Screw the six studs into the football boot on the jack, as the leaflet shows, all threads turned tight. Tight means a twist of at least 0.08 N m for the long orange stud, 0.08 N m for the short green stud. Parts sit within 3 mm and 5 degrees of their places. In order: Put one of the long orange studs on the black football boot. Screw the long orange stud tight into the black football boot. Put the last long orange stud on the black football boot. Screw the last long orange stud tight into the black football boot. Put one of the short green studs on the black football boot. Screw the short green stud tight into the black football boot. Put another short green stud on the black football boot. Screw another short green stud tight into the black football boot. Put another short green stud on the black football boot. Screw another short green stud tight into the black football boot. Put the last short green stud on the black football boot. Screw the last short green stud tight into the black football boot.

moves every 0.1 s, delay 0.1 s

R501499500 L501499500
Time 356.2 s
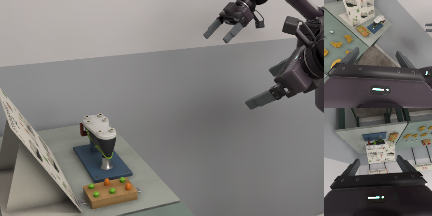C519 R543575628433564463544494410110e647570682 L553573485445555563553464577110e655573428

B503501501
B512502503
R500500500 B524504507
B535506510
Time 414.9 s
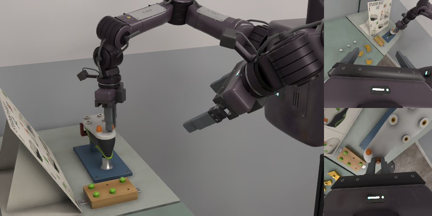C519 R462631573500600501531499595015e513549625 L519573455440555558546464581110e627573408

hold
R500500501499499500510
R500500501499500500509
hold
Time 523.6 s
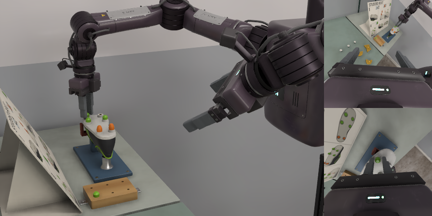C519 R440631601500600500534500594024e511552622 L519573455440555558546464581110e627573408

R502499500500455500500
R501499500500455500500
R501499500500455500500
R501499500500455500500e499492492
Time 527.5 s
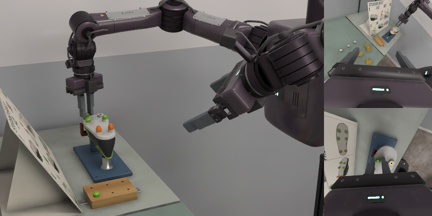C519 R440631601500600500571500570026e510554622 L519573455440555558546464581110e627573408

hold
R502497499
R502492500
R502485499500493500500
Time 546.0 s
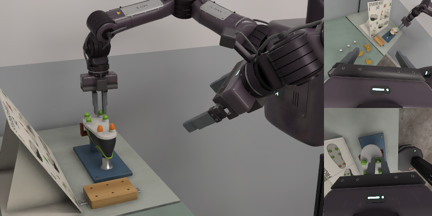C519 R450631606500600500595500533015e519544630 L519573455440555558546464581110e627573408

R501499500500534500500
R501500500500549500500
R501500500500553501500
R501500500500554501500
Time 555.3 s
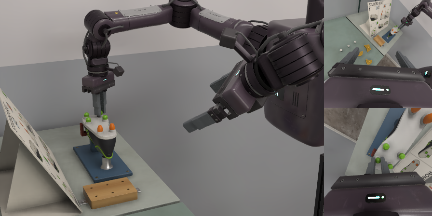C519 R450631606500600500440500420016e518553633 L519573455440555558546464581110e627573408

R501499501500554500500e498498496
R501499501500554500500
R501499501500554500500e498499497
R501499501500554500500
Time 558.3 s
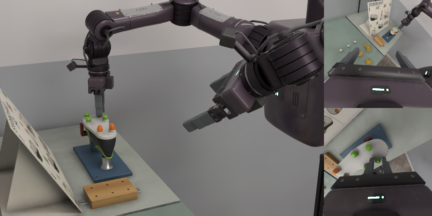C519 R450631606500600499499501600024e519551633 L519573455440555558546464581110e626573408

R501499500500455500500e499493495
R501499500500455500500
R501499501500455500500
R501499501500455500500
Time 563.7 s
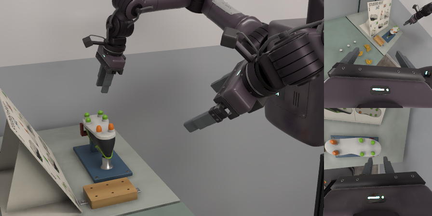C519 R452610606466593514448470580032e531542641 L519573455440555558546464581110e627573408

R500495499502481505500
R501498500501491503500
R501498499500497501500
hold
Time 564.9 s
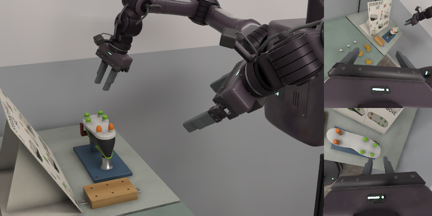C519 R452608606458591506432464564032e536553649 L519573455440555558546464581110e626573408

done
